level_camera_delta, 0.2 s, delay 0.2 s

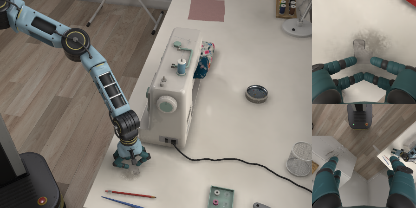R -495 549 691, 0 100 0, 86 0 52, 112, tips 19 -66 131, 19 66 131, -19 66 131, -19 -66 131. L -110 1075 794, 0 100 -1, -97 0 -26, 24, tips 19 19 109, 19 -21 109, -19 -6 108, -19 6 108. Camera 1073, -1 70 72, 100 2 0

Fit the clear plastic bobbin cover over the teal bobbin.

R500500500500500500500 L507500517500532500485t500497498i500505498m500502498r500498498
